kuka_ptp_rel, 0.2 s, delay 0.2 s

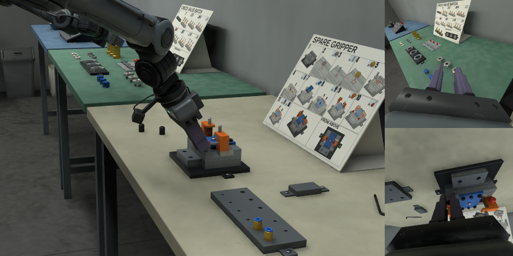R joints 100 73 -123 114 -42 -24 122, 506 -382 71, 50 1 -86, -1 100 0, 13. L joints 48 76 -76 124 17 -95 -108, 496 477 190, 57 73 -38, 66 -69 -32, 29. Torso joints 437. Base. Camera 91 -1489 455, 32 90 -28, 94 -33 2

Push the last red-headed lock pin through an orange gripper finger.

R: PTP_REL {A1 -0.43, A2 -1.13, A3 0.38, A4 -1.29, A5 0.32, A6 0.32, A7 0.08}
R: GRIP(0.0)
